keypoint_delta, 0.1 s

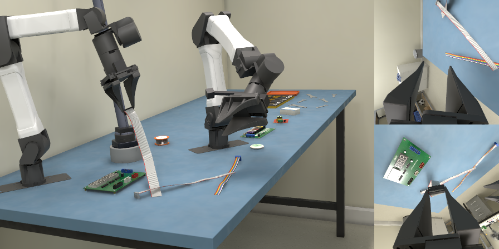R -179 228 1388, 33 93 -15, 86 -24 44, 29. L 73 287 1322, -47 53 -71, 34 84 42, 45. Camera 1225, -1 20 98, 100 6 0

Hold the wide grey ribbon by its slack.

R461493491523492492498499496 L458510486471493514484492509
